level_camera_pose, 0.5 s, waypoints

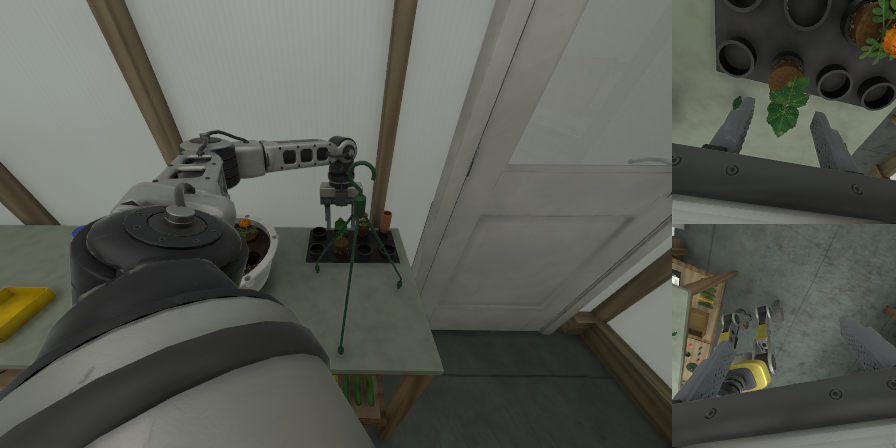R 434 9 -168, 0 100 0, 57 0 -82, 110. L 14 401 509, 1 98 -17, 100 0 1, 59. Base. Head 55 38. Camera 1326, 0 62 79, 100 0 0
R609502208500600500557500418110 L504600377501598483600500501059 B500500500 E500500

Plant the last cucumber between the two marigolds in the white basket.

L503617377501599483600500501059
